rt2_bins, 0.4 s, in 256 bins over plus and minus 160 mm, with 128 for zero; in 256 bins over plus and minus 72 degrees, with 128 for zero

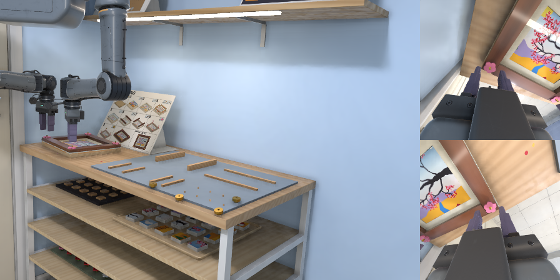R 268 -21 82, 0 1 -100, -87 -49 0, 41. L 446 172 83, -1 1 -100, -42 -91 0, 41. Base. Camera -1278 -668 402, 98 5 -18, 6 -100 6

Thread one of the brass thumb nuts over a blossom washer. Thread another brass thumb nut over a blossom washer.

0 128 128 130 128 128 128 145 128 128 129 128 128 128 144 128 128 128
